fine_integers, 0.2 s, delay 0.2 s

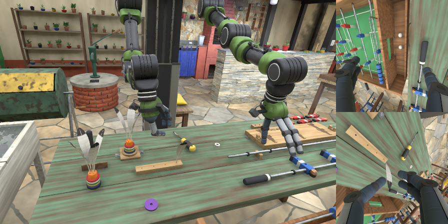R 621 -142 221, -27 49 -83, -72 47 51, 24, tips 0 -21 145, 12 20 147, -12 20 147. L 804 189 237, 41 10 -91, -91 13 -40, 126, tips 0 75 145, 12 -74 147, -12 -74 147. Base. Camera 1215 -296 571, -87 24 -42, 24 97 6
62079,-14166,22057,13279,-26729,-9028,2408,0,-2091,14516,1152,2044,14709,-1151,2010,14687,80362,18926,23657,-18354,20403,-2915,12610,0,7518,14543,1152,-7407,14654,-1151,-7408,14653,0,0,0

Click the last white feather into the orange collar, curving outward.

65701,-7623,18571,16538,-23471,-8835,2425,0,-2138,14511,1152,2056,14704,-1152,2022,14682,80423,18986,23613,-18355,20408,-2914,12610,0,7519,14542,1152,-7410,14652,-1151,-7410,14652,10,11,2
